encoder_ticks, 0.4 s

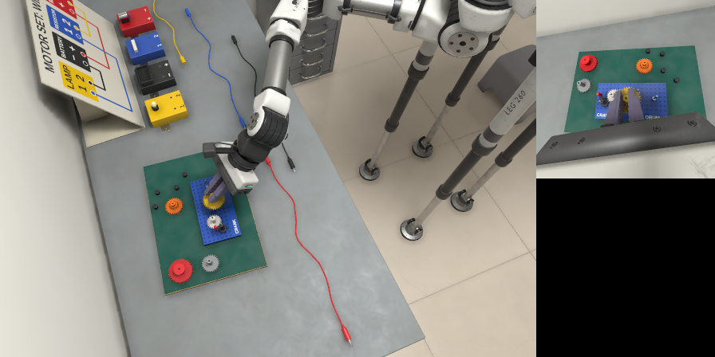R joints 49 92 -94 103 -125 64 63, 886 21 897, 65 0 -76, 2 -100 2, 10. Torso joints 604. Base. Camera 938 431 1756, -19 -40 -89, -89 46 -2
2607,3096,976,3225,627,2776,2762,10,604,0,0,2048

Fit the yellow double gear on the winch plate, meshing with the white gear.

2612,3085,968,3227,613,2760,2758,0,604,0,0,2048
